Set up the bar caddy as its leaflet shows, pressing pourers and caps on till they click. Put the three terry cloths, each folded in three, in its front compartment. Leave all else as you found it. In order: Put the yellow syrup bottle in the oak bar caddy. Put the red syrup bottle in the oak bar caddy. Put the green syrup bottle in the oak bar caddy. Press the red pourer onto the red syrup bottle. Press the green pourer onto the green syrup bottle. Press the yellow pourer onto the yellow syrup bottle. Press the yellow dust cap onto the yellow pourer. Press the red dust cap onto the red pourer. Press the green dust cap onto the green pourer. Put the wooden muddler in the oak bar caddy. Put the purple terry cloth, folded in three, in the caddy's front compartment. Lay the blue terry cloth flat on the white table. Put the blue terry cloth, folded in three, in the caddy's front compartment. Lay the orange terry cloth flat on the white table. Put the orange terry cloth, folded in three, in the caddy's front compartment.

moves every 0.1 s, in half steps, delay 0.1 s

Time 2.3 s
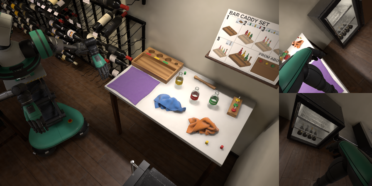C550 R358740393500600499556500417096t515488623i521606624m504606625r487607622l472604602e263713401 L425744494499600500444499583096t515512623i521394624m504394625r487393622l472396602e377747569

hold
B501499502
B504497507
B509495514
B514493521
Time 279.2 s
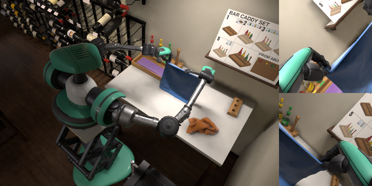C550 R594722462512596525541472587000t513542625i524549625m506552626r490543556l478542551e530706365 L544722502529594516418533454000t511455624i523449625m506444626r490457556l478458551e429698510

R515460512503506496500 L512458523503498496500e502460490
R515462512 L509460522503496496500e502472490
R514464509502504499500 L507466519e502484490
R513468507504504498500 L506472515501498497500
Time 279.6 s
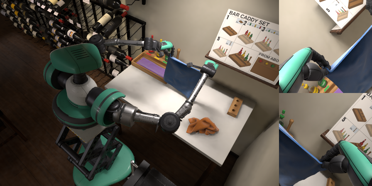C550 R597713465514595527543470585000t513542625i524549625m506552626r490543556l478542551e532705370 L547714506531593518419536453000t511455624i523449625m506444626r490457556l478458551e430690508

R508482503 L502484512
hold
L498500505503500501500
hold
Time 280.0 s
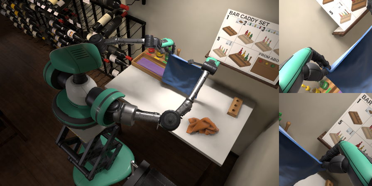C550 R598710466514595528544469584000t513542625i524549625m506552626r490543556l478542551e532704373 L548711507532593518420537453000t511455624i523449625m506444626r490457556l478458551e430689506

hold
hold
hold
hold
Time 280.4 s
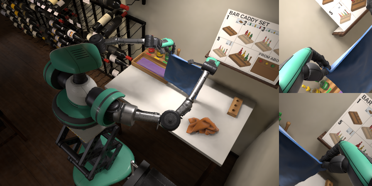C550 R598710466515595528544468584000t513542625i524549625m506552626r490543556l478542551e532704373 L549711507532593519420537454000t511455624i523449625m506444626r490457556l478458551e430689506

hold
hold
hold
hold
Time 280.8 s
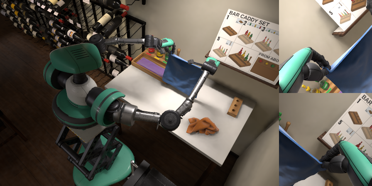C550 R598710466515595528544468584000t513542625i524549625m506552626r490543556l478542551e532704373 L549711507532593519420537454000t511455624i523449625m506444626r490457556l478458551e430689506

hold
hold
hold
hold
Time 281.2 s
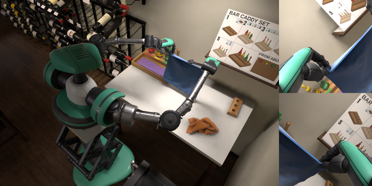C550 R598710466515595528544468584000t513542625i524549625m506552626r490543556l478542551e532704373 L549711507532593519420537454000t511455624i523449625m506444626r490457556l478458551e430689506

hold
hold
hold
hold
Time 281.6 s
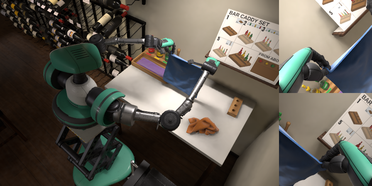C550 R598710466515595528544468584000t513542625i524549625m506552626r490543556l478542551e532704373 L549711507532593519420537454000t511455624i523449625m506444626r490457556l478458551e430689506

hold
hold
hold
hold
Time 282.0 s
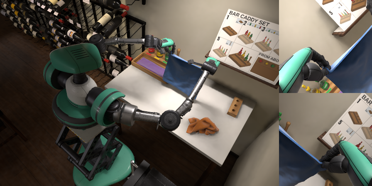C550 R598710466515595528544468584000t513542625i524549625m506552626r490543556l478542551e532704373 L549711507532593519420537454000t511455624i523449625m506444626r490457556l478458551e430689506

hold
hold
hold
hold
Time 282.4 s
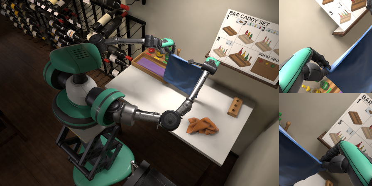C550 R598710466515595528544468584000t513542625i524549625m506552626r490543556l478542551e532704373 L549711507532593519420537454000t511455624i523449625m506444626r490457556l478458551e430689506

hold
hold
hold
hold
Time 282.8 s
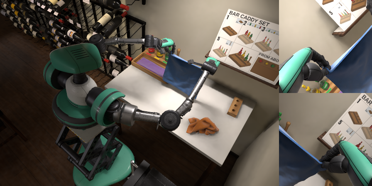C550 R598710466515595528544468584000t513542625i524549625m506552626r490543556l478542551e532704373 L549711507532593519420537454000t511455624i523449625m506444626r490457556l478458551e430689506

hold
hold
hold
hold
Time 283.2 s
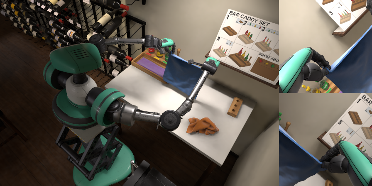C550 R598710466515595528544468584000t513542625i524549625m506552626r490543556l478542551e532704373 L549711507532593519420537454000t511455624i523449625m506444626r490457556l478458551e430689506

hold
hold
hold
R512502492 L507500496502498499500
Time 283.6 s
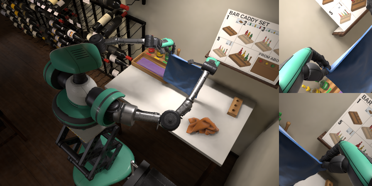C550 R598710466515595528544468584000t513542625i524549625m506552626r490543556l478542551e532704373 L549711507532593519420537454000t511455624i523449625m506444626r490457556l478458551e430689506

R523502488 L520498492
R530502489498500501500 L529500491503498496500
R532502497 L530502498
R532506513 L530506514504500495500
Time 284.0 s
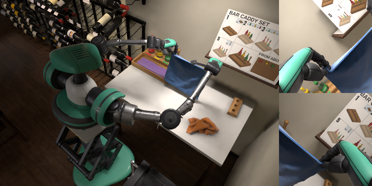C550 R603710465514595527544469584000t513542625i524549625m506552626r490543556l478542551e533704375 L553710506534592520421539453000t511455624i523449625m506444626r490457556l478458551e434689502

R532510522 L530508527504500495500
R528514524 L525516530503500496500
R521520518499502498500 L518524522503500496500
R510532506497502499500 L507536510
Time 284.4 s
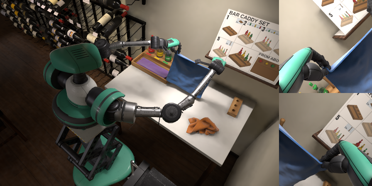C550 R609713469514595527544470584000t513542625i524549625m506552626r490543556l478542551e534703383 L559712510536591521422542454000t511455624i523449625m506444626r490457556l478458551e438691497

R499544494496500500500 L497546499500498500500
R491548487494500501500e499508476 L489550492
R487546484 L486550489499500503500
R484542479496500502500 L480544483499500503500e485506523
